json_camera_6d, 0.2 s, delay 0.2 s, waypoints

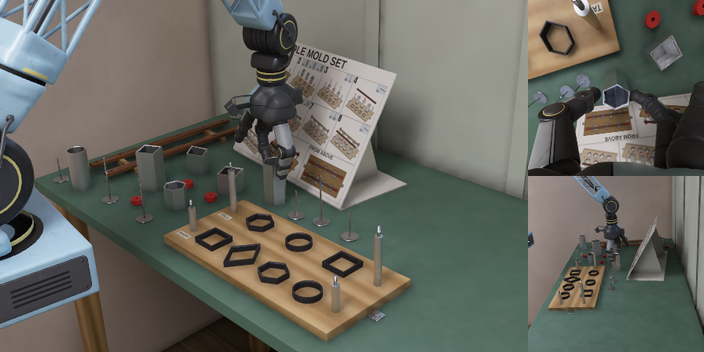R 21 -31 1525, 3 89 45, -39 -40 83, 51, tips 0 -38 176, 30 124 157, 0 36 178, -30 124 157. Base. Camera 719, -5 -90 -43
{"arm": {"position": [0.021, -0.031, 1.525], "rotation": [-0.921, 0.201, -0.333, -0.388, -0.404, 0.829], "gripper": 0.051, "thumb": [0.000, -0.038, 0.176], "index": [0.030, 0.124, 0.157], "middle": [0.000, 0.036, 0.178], "ring": [-0.030, 0.124, 0.157]}, "base": [0.000, 0.000, 0.000]}

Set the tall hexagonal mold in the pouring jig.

{"arm": {"position": [0.021, -0.032, 1.524], "rotation": [-0.918, 0.206, -0.339, -0.396, -0.406, 0.824], "gripper": 0.049, "thumb": [0.000, -0.036, 0.176], "index": [0.030, 0.125, 0.157], "middle": [0.000, 0.035, 0.178], "ring": [-0.030, 0.125, 0.157]}, "base": [0.000, 0.000, 0.000]}
